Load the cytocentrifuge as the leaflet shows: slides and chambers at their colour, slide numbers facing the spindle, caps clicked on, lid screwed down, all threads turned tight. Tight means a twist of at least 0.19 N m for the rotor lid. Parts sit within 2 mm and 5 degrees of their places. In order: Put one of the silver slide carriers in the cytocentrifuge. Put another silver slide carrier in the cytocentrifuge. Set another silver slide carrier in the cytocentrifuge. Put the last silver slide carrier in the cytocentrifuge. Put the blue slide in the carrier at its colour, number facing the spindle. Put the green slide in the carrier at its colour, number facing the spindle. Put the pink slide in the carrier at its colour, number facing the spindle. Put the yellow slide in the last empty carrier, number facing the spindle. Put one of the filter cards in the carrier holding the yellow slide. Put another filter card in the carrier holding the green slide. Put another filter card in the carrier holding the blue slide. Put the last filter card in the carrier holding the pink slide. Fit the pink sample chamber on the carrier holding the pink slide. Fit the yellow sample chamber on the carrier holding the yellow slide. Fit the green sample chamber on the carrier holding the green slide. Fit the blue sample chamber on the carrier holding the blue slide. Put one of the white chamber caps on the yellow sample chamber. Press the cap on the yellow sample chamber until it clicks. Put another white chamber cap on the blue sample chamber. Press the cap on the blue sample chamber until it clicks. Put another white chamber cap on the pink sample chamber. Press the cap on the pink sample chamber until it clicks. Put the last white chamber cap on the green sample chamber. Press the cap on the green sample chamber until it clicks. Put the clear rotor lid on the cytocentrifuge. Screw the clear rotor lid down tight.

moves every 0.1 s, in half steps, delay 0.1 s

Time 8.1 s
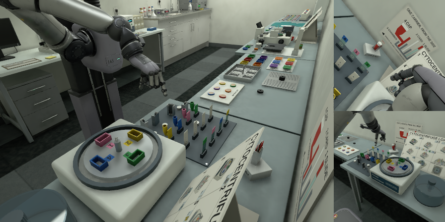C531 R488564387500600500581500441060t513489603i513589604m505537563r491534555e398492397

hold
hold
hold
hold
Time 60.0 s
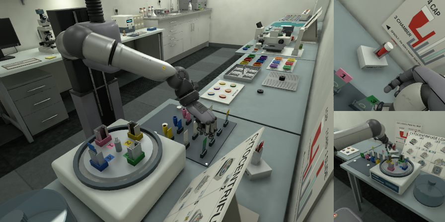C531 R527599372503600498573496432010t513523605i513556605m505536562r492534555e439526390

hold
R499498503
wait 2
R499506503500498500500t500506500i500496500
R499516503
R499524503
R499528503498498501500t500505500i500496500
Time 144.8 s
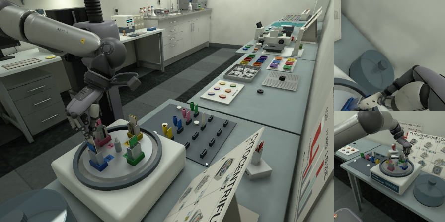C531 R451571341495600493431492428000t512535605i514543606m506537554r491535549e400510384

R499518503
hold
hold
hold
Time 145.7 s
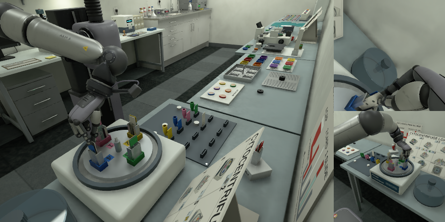C531 R450575341494600493432491427000t512533606i514544606m506537554r491536548e400511384

R506466504t501493499i499510500m500500502r500499502
R526468518500490500500t500488499i498517499m500499504r500499504e504492505
R549482535500478500500t500492500i499511499m500499506r500498505
R580506556502462499500t500496500i499506499m500499504r500499505
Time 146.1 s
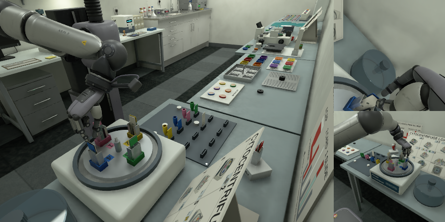C531 R452571341495600493433492426004t513527604i513551606m506537556r492535549e400509385

R604520568502450499500i500499500m500499503r500499504
R619530580504442499500m500500502e564494506
R623536585504440499500i500499500e569500507
R622538588504438499500e572504510
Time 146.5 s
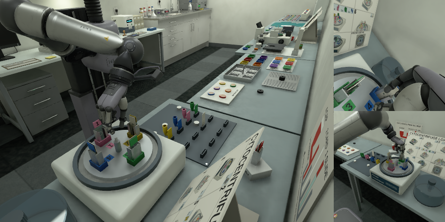C531 R468573352497600493455492411010t512523604i513556605m506536561r492533555e408507386

R620538588501438497500m500501501e574504516
R619536593501438497500e573508518
R617536598501438497500e573510520
R612538602501436497500e572514523
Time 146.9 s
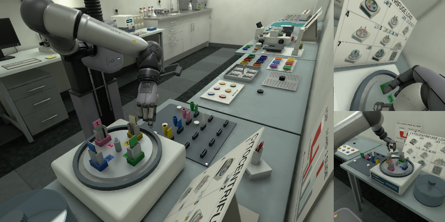C531 R489580367500600494490494401011t513523604i513556605m506537562r492533555e421508388

R608538603499436498500e571516525
R605538606499436498500e570520528
R602538610499436498500e569522530
R600538610499436496500e567524533
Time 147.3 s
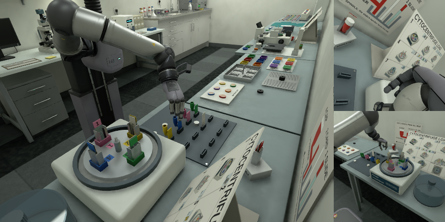C531 R508587384502600494528494404011t513523604i513556605m506537562r492533555e434511393

R596536610499438496500e566528535
R586532601499444496500e560528536
R572530586499452498500e550530531
R552528562499464498500
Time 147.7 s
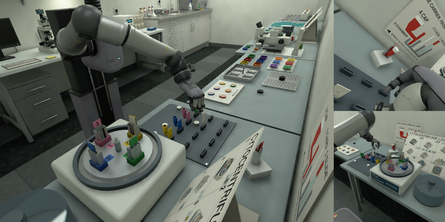C531 R525593403506600495561493421011t513523604i513556605m506537562r492533555e446515399

R533526539499476498500
R516516520
hold
hold
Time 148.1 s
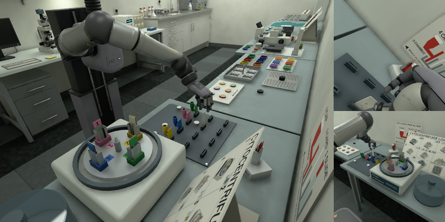C531 R533598412507600496574492433011t513523604i513556605m506537562r492533555e451519402

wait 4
R498500501
hold
hold
hold
R498506501498500501500t500504500i500496500
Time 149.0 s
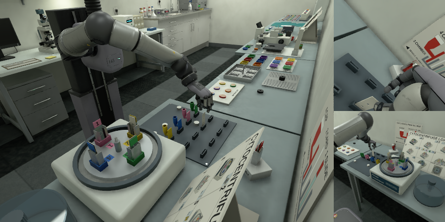C531 R533599412507600496574492433011t513523604i513556605m506537562r492533555e451520402

R499516503497500499500t500505500
R499522503t500505500i500495500
R499522503t500505500i501495500
R499514503498500501500t500504500i501495500
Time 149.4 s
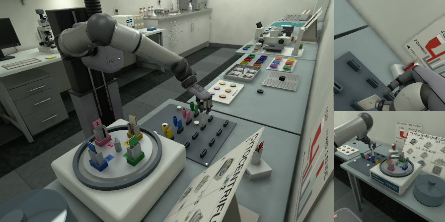C531 R533601412508600495574491433004t513527605i513552605m506537562r492533555e452521403

Rt500504500i501495500
Rt500505500i500495500
R498500501t500505500i500495500
Rt500505500i501495500
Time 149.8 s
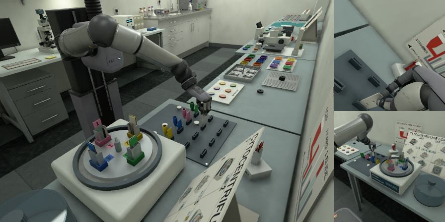C531 R533603412507600494574491433000t513531605i514547606m506537562r492533555e453522403

Rt500502499i500497499
Rt500506497i501493497m500500499r500501499
Rt501507497m500500497r500500497
Rt501511497i501494498
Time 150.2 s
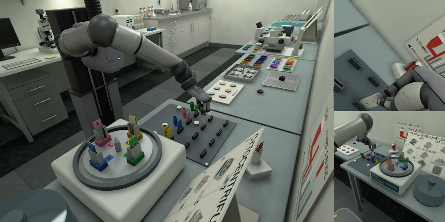C531 R532603412507600494574491433000t513533605i514542605m506537562r492534554e453522403

R501496502t501510497m500500497r500500498
R501480502m500500497r500500498
R501460502t501510497r500500498
R499432503
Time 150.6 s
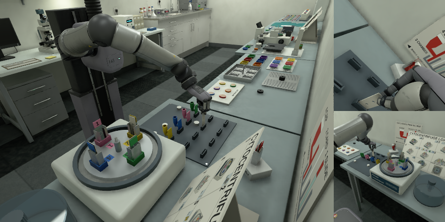C531 R533601412507600494574491433000t513533605i514542605m506537558r492534551e453521403

R498410501m500500497r500501498e473454495
R496382499500496500500e461444491
R489364498501490502500e448438487
R469362486499468503500e418438468
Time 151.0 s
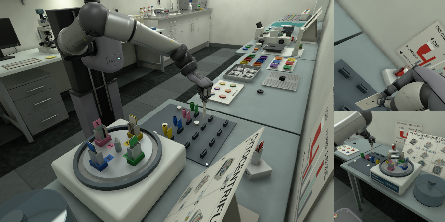C531 R532585411507600494575491434000t513533605i514542605m506537555r492535549e449514402

R445374473498444505500r500501499e389454447
R425404459498424507500e368482429
R413430453498412507500e364512426
R410448452498406507500e370536430
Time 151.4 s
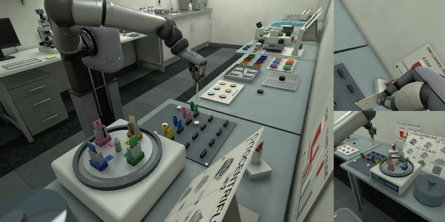C531 R523565406506600496592493462000t513533605i514542605m506537555r491535548e432505395

R410454452498404507500e386556439
R410458452498402507500
R409464450500402506500
R409470450500402506500
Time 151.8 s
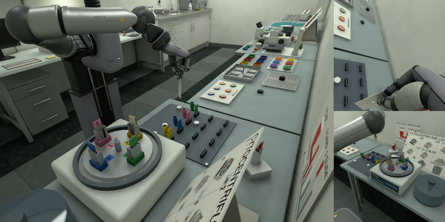C531 R509558399504600497599496511000t513533605i514542605m506537555r491536548e411513384

R409476450502402506500
R410482452502402506500
R410486452502402506500
R410492452502402506500e509522495
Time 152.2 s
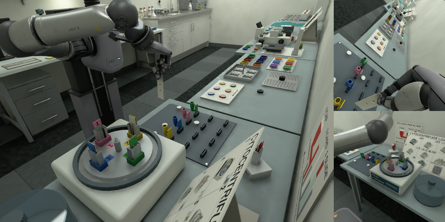C531 R493553390502600499577499564000t513533605i514542605m506537555r491536548e403521380

R408498453504402505500e516518496
R407506451504402505500e520514497
R410510452504404505500e521510499
R423512458504416505500
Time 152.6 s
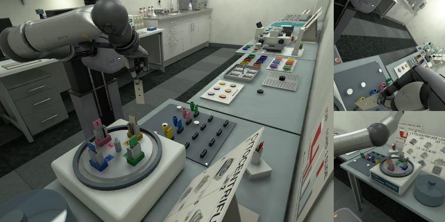C531 R477552381501600501530499596000t513533605i514542605m506537555r491536548e404524379

R436514466502430506500t502510497e513496502
R445514471502438506500e508466510
R448514474501442504500e508430521
R445512473503442501500e512410532
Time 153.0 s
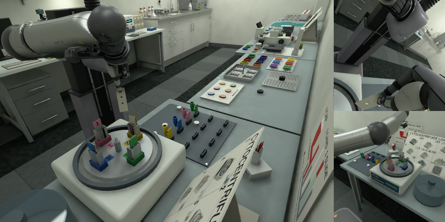C531 R464555373498600503480496598000t513534605i514543605m506537555r491536548e407523380

R442510470503442501500e516410539
R439510467503440501500e518422538
R436510466503438501500e514440533
R442514470504442501500e506462523
